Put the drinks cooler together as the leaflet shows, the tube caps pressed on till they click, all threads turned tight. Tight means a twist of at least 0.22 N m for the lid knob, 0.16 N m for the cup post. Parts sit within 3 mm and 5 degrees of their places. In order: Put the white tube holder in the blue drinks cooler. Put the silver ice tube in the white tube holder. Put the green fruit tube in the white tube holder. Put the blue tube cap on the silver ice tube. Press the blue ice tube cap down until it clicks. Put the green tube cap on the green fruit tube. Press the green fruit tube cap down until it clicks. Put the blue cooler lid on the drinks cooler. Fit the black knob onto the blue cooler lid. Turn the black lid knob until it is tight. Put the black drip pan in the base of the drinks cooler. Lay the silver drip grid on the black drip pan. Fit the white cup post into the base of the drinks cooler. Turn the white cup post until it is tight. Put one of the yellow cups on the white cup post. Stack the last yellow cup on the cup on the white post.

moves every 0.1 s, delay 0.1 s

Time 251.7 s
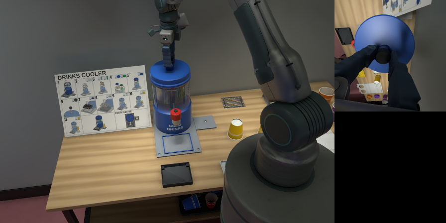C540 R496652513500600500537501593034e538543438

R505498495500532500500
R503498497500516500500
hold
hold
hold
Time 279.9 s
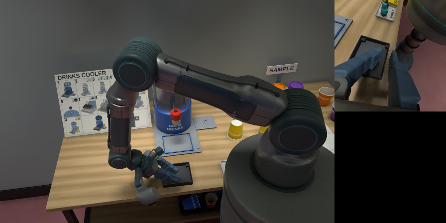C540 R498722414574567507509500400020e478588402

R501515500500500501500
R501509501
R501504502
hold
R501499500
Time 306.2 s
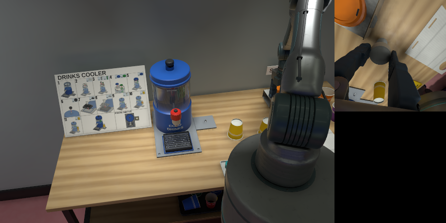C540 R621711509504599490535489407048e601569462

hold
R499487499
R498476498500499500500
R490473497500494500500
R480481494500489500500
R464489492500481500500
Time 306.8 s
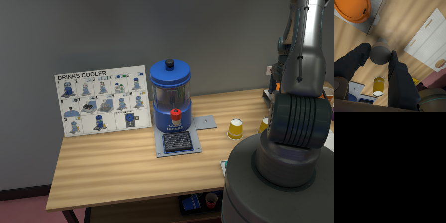C540 R619704508504599490540489409048e599564460

R451493491499474500500
R441495491499468500500
R438496493499466500500
R437497493500466501500
R437497493500466501500
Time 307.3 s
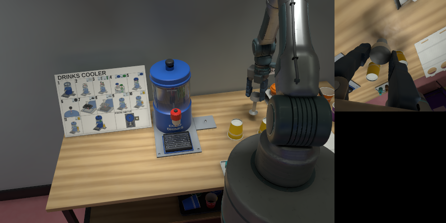C540 R593701504509599492579488440048e583557458

R438497493500465501500
R438498493500465501500
R439499492500466501500
R441499492500468501500
R447501494501471501500
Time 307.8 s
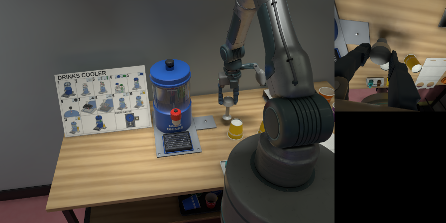C540 R562701500511599498599489496048e563553456

R455503495501476501500
R466504497500482501500
R476504498500487501500
R487502499500493501500
hold
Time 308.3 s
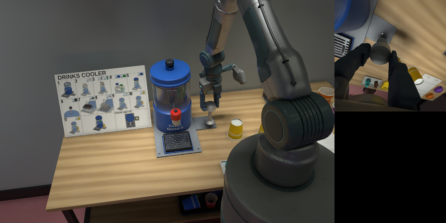C540 R543703499511599503595489530048e550554454

hold
hold
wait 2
R501499500
hold
hold
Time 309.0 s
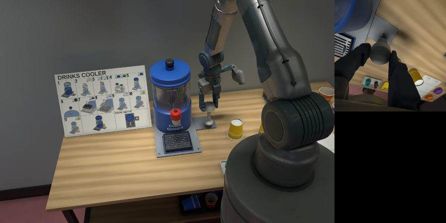C540 R543703499510599503595490531048e549554454

hold
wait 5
R498501504
R496502510501499500500
R495503515
R495502515
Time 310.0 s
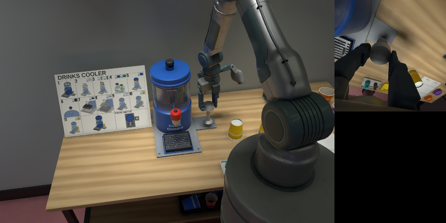C540 R542704502510599503594489531048e549556455

R496502510501500501500
R497503505
R499504502
R500506501
R500506500
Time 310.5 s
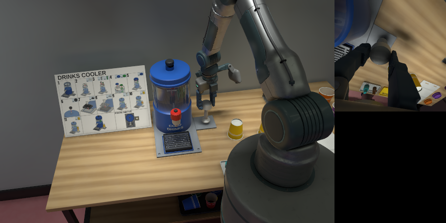C540 R540707506509599504594490531048e548559457

R500504499
R500501498
hold
hold
R501500493500521500500
R501500489500542500500
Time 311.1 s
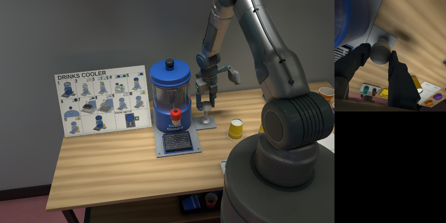C540 R540708506509599504594490531048e548561458

R500500486500553500500
R498500487499554500500
R495500487499554501500
R494500488499554501500
R492500490499554501500
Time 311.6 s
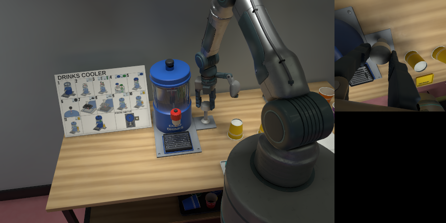C540 R539708501510599496586489451048e547561458

R491500492499554501500
R490500494500554502500
R490500495500554502500
R489500498500554501500
R490499499500553501500
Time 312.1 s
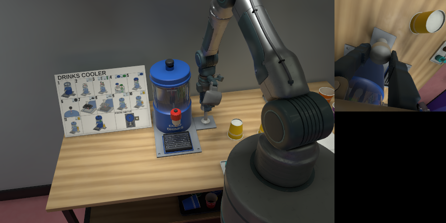C540 R534708499503599490512490401048e547561459

R492499501500546501500
R494500501500536501510
R497500500500521501509
hold
hold
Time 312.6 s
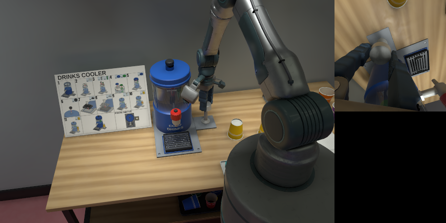C540 R530708500495599491446490417051e547562459

R500498498500499500500
R501498496500489500500
R503498493500477500500
R508499493500461500500
R512499495501450500500
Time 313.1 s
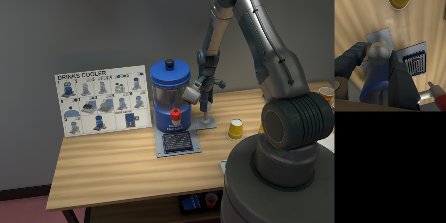C540 R531708498496599490458489410057e547561459

R514499498501444500500
R514498500500443499500
R513498503500443499500
R512499506500444499500
R511499508501444499500
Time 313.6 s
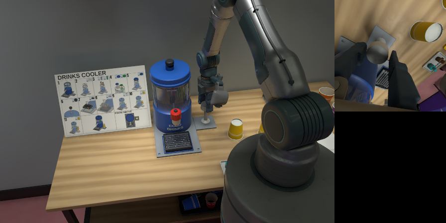C540 R537708498505599491548490413057e547561458

R509499510501443499500
R507498511500443499500
R504499512500445499500
R500499510501452500500
R497499508501463500460
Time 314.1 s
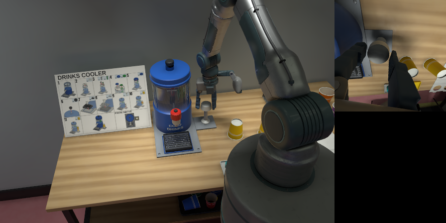C540 R541708503511599499599489493057e548561458

R497498504501479500460
R498499501500492500460
R500499499500499500490
R500499498500504500490
R500499494500525500490
